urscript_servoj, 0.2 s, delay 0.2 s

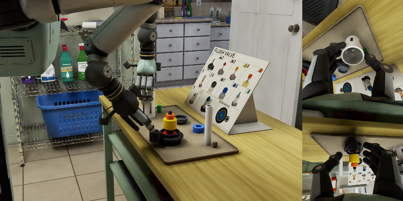R joints 101 -6 -128 135 -73 -54 121, 386 4 84, 58 25 -77, -39 92 0, 53, tips 0 -36 145, 23 34 146, 0 34 147, -23 35 147. L joints 107 58 -122 121 -71 -1 35, 431 308 97, 0 1 -100, 42 91 1, 51, tips 0 35 145, 23 -25 146, 0 -33 147, -23 -25 146. Torso joints 666. Base. Camera 269 -998 469, 13 95 -29, 99 -13 -1
servoj([1.7544, -0.1103, -2.2370, 2.3512, -1.2823, -0.9490, 2.1153]) # right
rq_move(148) # right
set_thumb([0.000, -0.036, 0.145]) # right
set_index([0.023, 0.034, 0.146]) # right
set_middle([0.000, 0.034, 0.147]) # right
set_ring([-0.023, 0.035, 0.147]) # right
servoj([1.8695, 1.0202, -2.1340, 2.1060, -1.2356, -0.0248, 0.6068]) # left
rq_move(153) # left
set_thumb([0.000, 0.035, 0.145]) # left
set_index([0.023, -0.025, 0.146]) # left
set_middle([0.000, -0.033, 0.147]) # left
set_ring([-0.023, -0.025, 0.146]) # left
set_torso([0.666])
set_base([0.000, 0.000, 0.0000])

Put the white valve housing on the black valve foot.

servoj([1.7388, -0.0974, -2.2482, 2.3272, -1.2527, -0.9638, 2.0669]) # right
rq_move(163) # right
set_thumb([0.000, -0.031, 0.145]) # right
set_index([0.023, 0.029, 0.146]) # right
set_middle([0.000, 0.029, 0.147]) # right
set_ring([-0.023, 0.030, 0.147]) # right
servoj([1.8936, 1.0215, -2.1160, 2.1192, -1.2637, 0.0013, 0.6297]) # left
rq_move(183) # left
set_thumb([0.000, 0.013, 0.140]) # left
set_index([0.023, -0.015, 0.144]) # left
set_middle([0.000, -0.015, 0.143]) # left
set_ring([-0.023, -0.016, 0.144]) # left
set_base([0.000, 0.000, -0.0003])
